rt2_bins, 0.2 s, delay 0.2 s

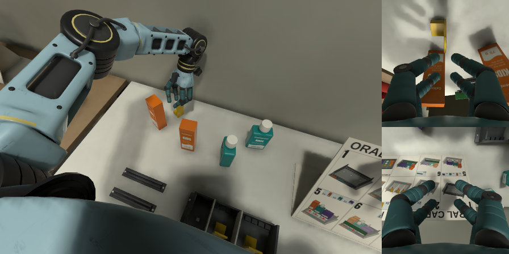R 342 -334 1155, 0 0 -100, 0 100 0, 30, tips 19 -23 131, 19 23 131, -19 23 131, -19 -23 131. L 522 246 960, -34 17 -93, -44 -90 0, 17, tips 18 17 131, 19 -16 131, -19 -17 131, -19 17 131. Base. Head 22 57. Camera 119 25 1483, 50 20 -84, 37 -93 0

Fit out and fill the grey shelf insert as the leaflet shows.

0 128 128 128 128 128 128 186 128 128 128 128 128 128 128 128 128 128 128 128 128 129 120 124 121 125 217 128 128 128 128 128 128 128 128 128 128 128 128 128 128 128 128 128
